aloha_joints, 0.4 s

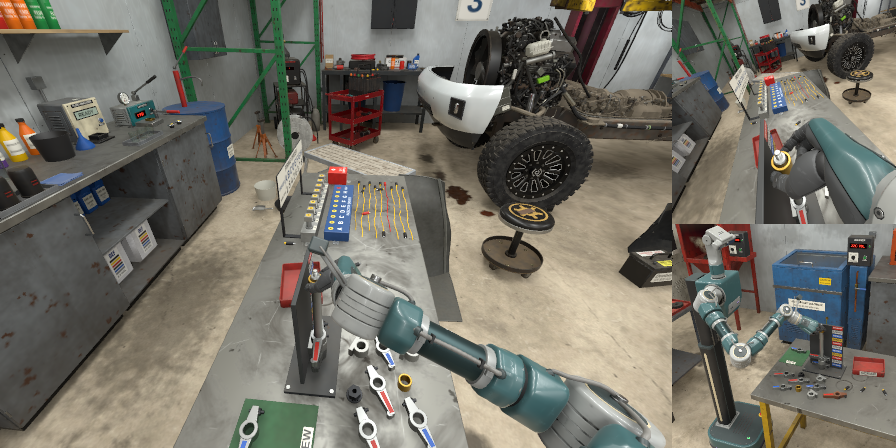R joints 53 30 -61 114 15 -74 118, 599 40 1070, 39 64 -66, 85 -52 0, 14, tips 15 26 124, 16 66 125, 7 45 62, -10 42 56, -22 42 51. Torso joints 767. Base. Camera 143 -3 1508, 84 0 -55, 0 -100 0
[0.926, 0.526, -1.064, 1.985, 0.262, -1.299, 2.060, 0.15, 0.015, 0.026, 0.124, 0.016, 0.066, 0.125, 0.007, 0.045, 0.062, -0.010, 0.042, 0.056, -0.022, 0.042, 0.051, 0.767, 0.000, 0.000, 0.000]

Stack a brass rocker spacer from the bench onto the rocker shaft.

[0.779, 0.528, -1.143, 1.870, 0.073, -1.111, 2.140, 0.00, 0.017, 0.043, 0.119, 0.018, 0.049, 0.119, 0.007, 0.045, 0.062, -0.011, 0.043, 0.056, -0.021, 0.041, 0.051, 0.767, 0.000, 0.000, 0.000]
